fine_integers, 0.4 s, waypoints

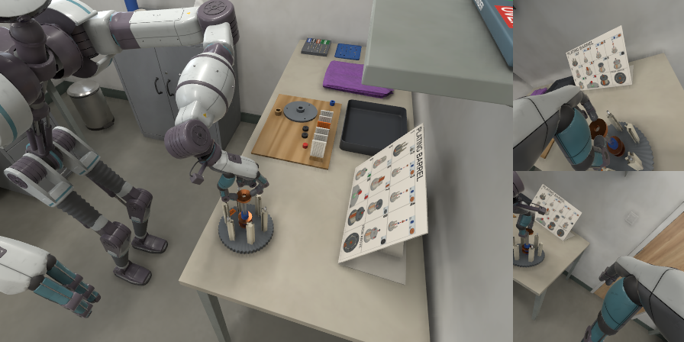R 515 -496 340, 0 0 -100, 100 0 0, 119, tips 21 -14 152, 30 130 154, 6 130 155. L 729 -95 174, 3 -4 -100, -85 -53 -1, 20, tips 25 -30 134, 27 -85 135, 9 -56 79. Base. Camera 915 -585 844, -20 65 -73, 96 27 -2
51535,-49616,33960,-22210,-22215,-1,11900,2127,-1356,15191,2995,12958,15361,573,13027,15451,72882,-9529,17434,27257,-15190,783,1970,2475,-3010,13370,2658,-8480,13497,883,-5560,7860,0,0,0

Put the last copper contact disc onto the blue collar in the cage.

51526,-49607,33963,-22206,-22218,2,11900,2125,-1353,15192,2996,12954,15362,572,13023,15453,72728,-9521,14690,27256,-15189,781,477,2641,-5042,12515,2943,-6466,12570,883,-5563,7850,4,-1,0
